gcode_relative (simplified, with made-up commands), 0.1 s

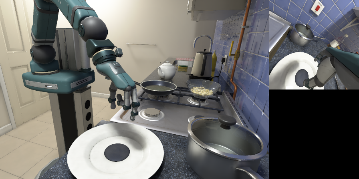R 345 577 134, -2 -3 -100, 47 88 -3, 47, tips 15 4 123, 15 89 124, 6 43 75. Camera 716 735 336, -90 -30 -33, -32 95 2

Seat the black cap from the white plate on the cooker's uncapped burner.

G91 G1 X4.2 Y-0.3 Z-16.9 A0.0 B0.0 C0.0 S47.3
